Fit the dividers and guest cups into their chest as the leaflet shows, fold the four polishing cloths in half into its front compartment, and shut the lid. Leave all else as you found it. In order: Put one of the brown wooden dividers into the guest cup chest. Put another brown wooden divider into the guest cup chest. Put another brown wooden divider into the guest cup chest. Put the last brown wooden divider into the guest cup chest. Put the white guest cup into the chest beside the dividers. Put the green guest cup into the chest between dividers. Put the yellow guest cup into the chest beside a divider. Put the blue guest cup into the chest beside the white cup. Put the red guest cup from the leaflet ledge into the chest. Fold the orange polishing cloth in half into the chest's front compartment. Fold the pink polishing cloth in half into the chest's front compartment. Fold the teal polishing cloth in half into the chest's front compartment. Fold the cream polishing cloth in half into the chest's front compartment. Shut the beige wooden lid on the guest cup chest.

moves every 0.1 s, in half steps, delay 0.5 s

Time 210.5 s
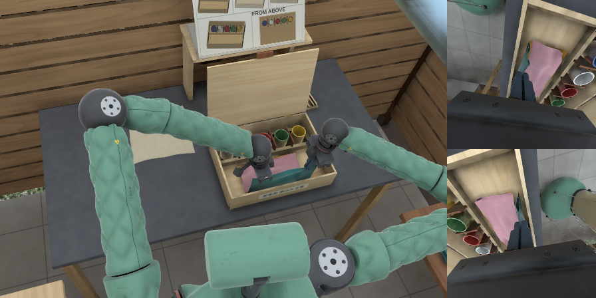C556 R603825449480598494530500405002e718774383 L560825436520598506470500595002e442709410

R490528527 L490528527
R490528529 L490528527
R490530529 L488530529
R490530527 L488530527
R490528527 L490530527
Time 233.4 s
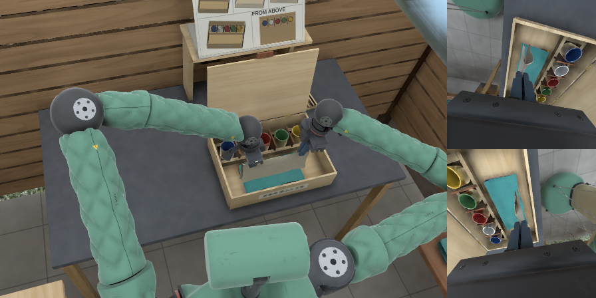C556 R592805451480598494530500405002e713770397 L550805438520598507470500596002e432695397

R513534494 L513534494
R505538495 L505538493e522510515
R501538494 L501538494e518510513
R501538494 L501538494e516512515
R501538494 L499538494e514516516
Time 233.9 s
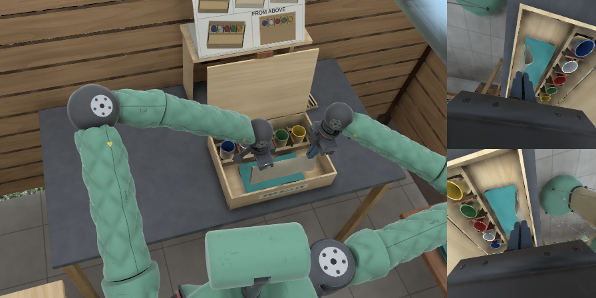C556 R602809450480598494530500405002e717772387 L560809437520598506470500595002e442696402

R501536494 L499538494e514516514
R499534494 L499536494e514516514
R499526494 L499526494e510512512
L499514496e507508507
Le503506505
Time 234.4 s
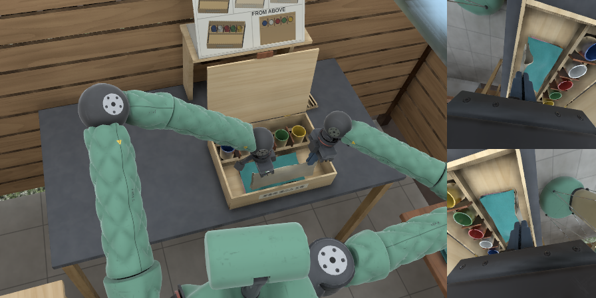C556 R603819449481598493530500405002e718772384 L561819436520598506470500596002e446698405

R500500498
hold
hold
hold
R498500500 L498502500
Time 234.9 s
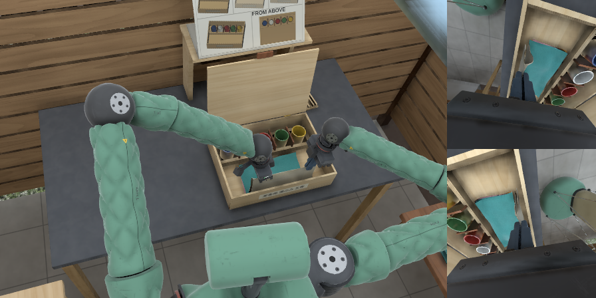C556 R603824449481598494530500405002e718773383 L561824436520598506470500596002e448700407

R495510509 L495510509
R491520519 L491520519
R490528525 L490528525
R490530527 L490530527
R490530529 L490530529
